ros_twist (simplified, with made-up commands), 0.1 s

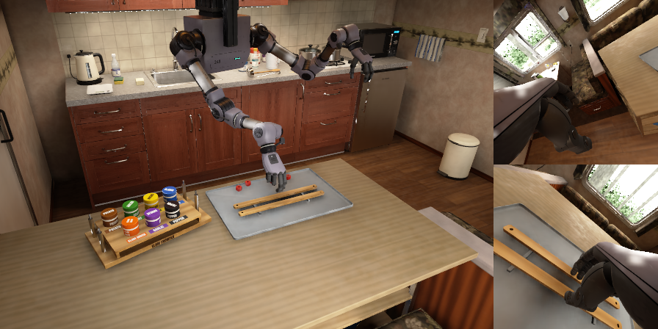R 668 -194 909, -1 0 -100, 97 -26 -1, 31, tips 15 24 124, 23 70 125, 5 70 125, -11 40 66, -27 37 60. L 539 459 1214, 0 1 -100, -100 -1 0, 66, tips 15 -6 125, 24 -88 125, 5 -87 126, -11 -40 66, -27 -38 59. Base. Camera 1541 -1065 1673, -68 56 -48, 63 78 1

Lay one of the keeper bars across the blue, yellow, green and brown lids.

right_twist: {linear: {x: 0.002, y: 0.007, z: -0.041}, angular: {x: 0.00, y: 0.00, z: 0.00}}
right_gripper: {position: 0.031}
right_thumb: {thumb_x: 0.000, thumb_y: 0.000, thumb_z: 0.000}
right_index: {index_x: 0.000, index_y: 0.000, index_z: 0.000}
right_middle: {middle_x: 0.000, middle_y: 0.000, middle_z: 0.000}
right_ring: {ring_x: 0.000, ring_y: 0.000, ring_z: 0.000}
right_little: {little_x: 0.000, little_y: 0.000, little_z: 0.000}
left_twist: {linear: {x: 0.000, y: 0.000, z: 0.000}, angular: {x: 0.00, y: 0.00, z: 0.00}}
left_gripper: {position: 0.066}
left_thumb: {thumb_x: 0.000, thumb_y: 0.000, thumb_z: 0.000}
left_index: {index_x: 0.000, index_y: 0.000, index_z: 0.000}
left_middle: {middle_x: 0.000, middle_y: 0.000, middle_z: 0.000}
left_ring: {ring_x: 0.000, ring_y: 0.000, ring_z: 0.000}
left_little: {little_x: 0.000, little_y: 0.000, little_z: 0.000}
cmd_vel: {linear: {x: 0.000, y: 0.000}, angular: {z: 0.00}}
